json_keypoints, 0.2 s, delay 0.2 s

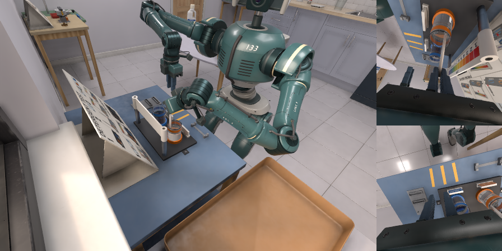R 336 -174 145, 0 0 -100, 9 100 0, 22. L 468 -13 178, -7 -71 -70, 100 -9 0, 7. Base. Camera 818 429 599, -53 -52 -67, -74 67 7
{"right": {"points": [336.2, -173.3, 265.5, 333.9, -194.9, 145.5, 337.9, -152.6, 145.4]}, "left": {"points": [475.5, 72.0, 262.2, 481.1, -13.9, 177.6, 454.4, -11.6, 177.7]}, "base": [0.0, 0.0, 0.000]}

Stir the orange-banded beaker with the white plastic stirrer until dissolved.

{"right": {"points": [335.7, -173.1, 265.4, 333.5, -194.7, 145.5, 337.4, -152.4, 145.3]}, "left": {"points": [451.3, 97.4, 262.7, 453.9, 11.5, 178.3, 434.0, 13.2, 178.3]}, "base": [-0.2, 0.1, 0.000]}
